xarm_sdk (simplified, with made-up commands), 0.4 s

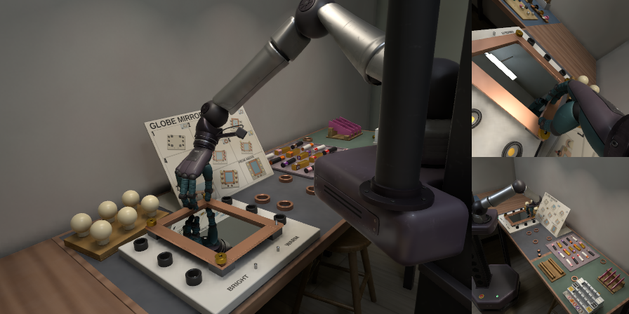R 403 360 65, 0 0 -100, -68 73 0, 40, tips 20 20 124, 24 74 125, 7 75 126, -10 40 66, -21 39 60. Base. Camera -401 446 436, 93 -22 -31, -25 -97 -6
arm.set_servo_cartesian([402.9, 359.7, 64.7, 179.9, -0.2, -137.2])
arm.set_gripper_position(350)
arm.move_thumb(19.6, 19.9, 124.2)
arm.move_index(23.9, 74.5, 125.4)
arm.move_middle(6.5, 74.5, 125.6)
arm.move_ring(-9.9, 39.9, 65.9)
arm.move_little(-21.2, 39.0, 59.6)
base.move(0.0, 0.0, 0.0)

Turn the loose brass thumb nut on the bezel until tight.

arm.set_servo_cartesian([434.5, 355.7, 64.3, 179.9, 0.0, -137.1])
arm.set_gripper_position(346)
arm.move_thumb(12.1, 20.0, 123.8)
arm.move_index(23.2, 75.2, 125.8)
arm.move_middle(6.5, 74.4, 125.6)
arm.move_ring(-9.9, 40.0, 66.1)
arm.move_little(-21.0, 39.0, 59.6)
base.move(0.1, 0.0, 0.0)
